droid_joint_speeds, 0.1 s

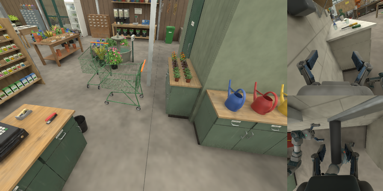R joints -57 140 63 129 -88 48 -103, 404 -58 1165, 25 36 -90, 23 -92 -31, 57. L joints 0 24 -8 102 106 -64 78, 421 102 996, 25 -96 -7, -90 -21 -38, 96. Torso joints 486. Base. Camera -3069 366 1985, -28 73 -62, 93 38 3

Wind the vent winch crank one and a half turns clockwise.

[-0.08, 0.22, -0.22, -0.29, 0.02, -0.41, -0.11, 0.53, -0.01, 0.00, 0.01, 0.02, 0.00, 0.00, 0.00, 0.00, -0.001, 0.000, 0.000, 0.00]
